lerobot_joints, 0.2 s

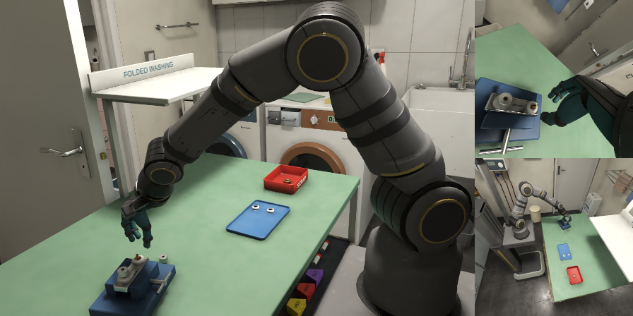R joints -39 25 -28 109 -21 17 49, 539 84 101, 0 0 -100, 97 -24 0, 30, tips 13 19 104, 20 61 106, 5 61 105. Torso joints 581. Base. Camera 35 534 512, 48 -80 -36, -87 -49 -6
{"j1.pos": -38.9, "j2.pos": 25.1, "j3.pos": -28.1, "j4.pos": 109.2, "j5.pos": -21.1, "j6.pos": 17.0, "j7.pos": 49.0, "grip.pos": 37, "thumb_x.pos": 12.6, "thumb_y.pos": 18.5, "thumb_z.pos": 104.2, "index_x.pos": 19.6, "index_y.pos": 60.9, "index_z.pos": 105.6, "middle_x.pos": 5.4, "middle_y.pos": 60.7, "middle_z.pos": 105.0, "t1.pos": 581.5, "forward.pos": 0.0, "left.pos": 0.0, "turn_left.pos": 0.0}

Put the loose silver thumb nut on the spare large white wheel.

{"j1.pos": -8.0, "j2.pos": 24.6, "j3.pos": -3.8, "j4.pos": 111.3, "j5.pos": -15.4, "j6.pos": 7.8, "j7.pos": 20.6, "grip.pos": 37, "thumb_x.pos": 12.6, "thumb_y.pos": 17.9, "thumb_z.pos": 104.7, "index_x.pos": 19.6, "index_y.pos": 60.6, "index_z.pos": 105.6, "middle_x.pos": 5.4, "middle_y.pos": 60.3, "middle_z.pos": 104.7, "t1.pos": 581.4, "forward.pos": 0.0, "left.pos": 0.1, "turn_left.pos": 0.0}
